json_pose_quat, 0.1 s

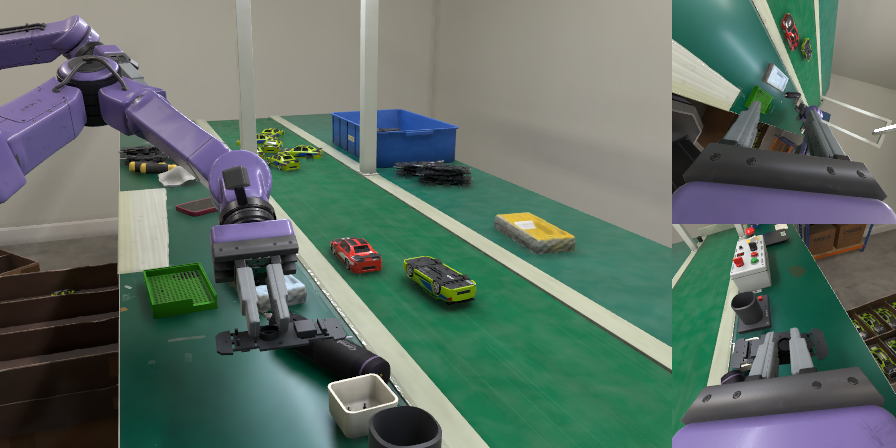R 147 -650 118, -64 -59 -49, -67 74 -1, 20. L 535 -115 273, -13 -83 -55, -8 -54 84, 64. Camera -355 -985 419, 85 43 -31, 45 -89 -1
{"right": {"position": [0.147, -0.650, 0.118], "rotation": [0.471, 0.309, -0.805, 0.186], "gripper": 0.020}, "left": {"position": [0.535, -0.115, 0.273], "rotation": [0.473, 0.878, -0.064, -0.037], "gripper": 0.064}}

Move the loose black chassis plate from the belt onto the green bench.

{"right": {"position": [0.112, -0.615, 0.072], "rotation": [0.488, 0.245, -0.825, 0.144], "gripper": 0.000}, "left": {"position": [0.535, -0.116, 0.273], "rotation": [0.474, 0.877, -0.065, -0.037]}}
